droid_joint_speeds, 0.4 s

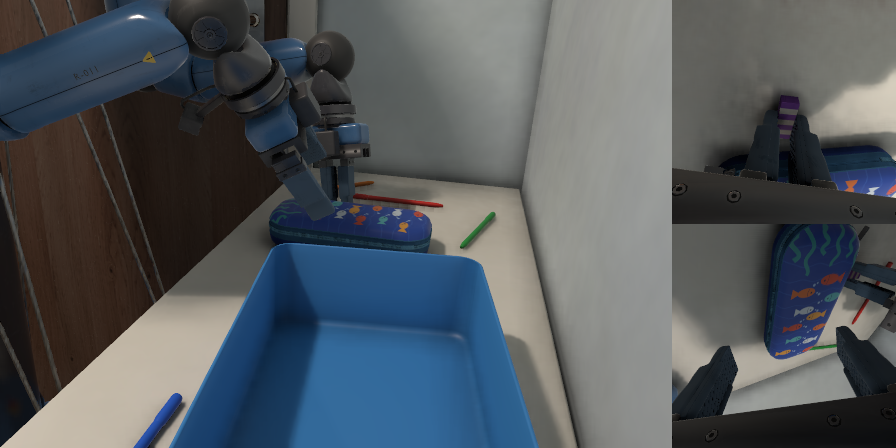R joints -8 -14 126 22 -82 4, 427 -87 115, 42 42 -80, -20 91 37, 94. L joints -12 -2 104 12 -91 -91, 444 88 19, 13 -24 -96, 95 -23 19, 15. Torso joints 654. Base. Camera 506 -757 317, -7 93 -36, 99 9 4

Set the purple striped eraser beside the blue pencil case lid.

[0.00, -0.01, 0.01, 0.00, 0.00, 0.00, 0.00, 0.01, 0.01, 0.19, 0.00, -0.19, 0.03, 1.00, 0.000, 0.000, 0.000, 0.000]
